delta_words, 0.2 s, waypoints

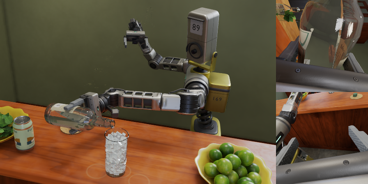R 21 491 1601, 9 31 -95, -100 1 -9, 110. L -197 531 843, -61 2 -79, -18 -98 11, 78. Camera 1816, 3 44 90, 100 -6 0

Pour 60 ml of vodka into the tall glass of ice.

R right 2 away 2 tipaway 0 L right 2 down 6 tipnear 2 tipright 2 close 10
